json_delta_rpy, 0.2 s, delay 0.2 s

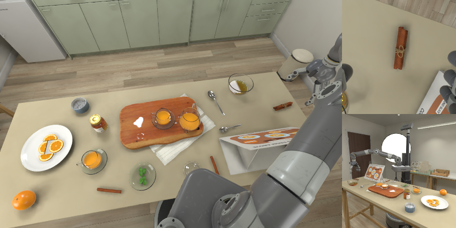R 800 -164 160, -1 0 -100, -62 -78 0, 139, tips 0 -82 176, 30 80 178, 0 80 178, -30 80 178. Base. Head 28 60. Camera 0 187 828, 45 24 -86, 47 -88 0

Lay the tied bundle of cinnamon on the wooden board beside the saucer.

{"arm": {"position": {"x": 0.7, "y": -2.0, "z": -5.8}, "rotation": {"roll": -0.1, "pitch": 0.2, "yaw": -0.5}}}
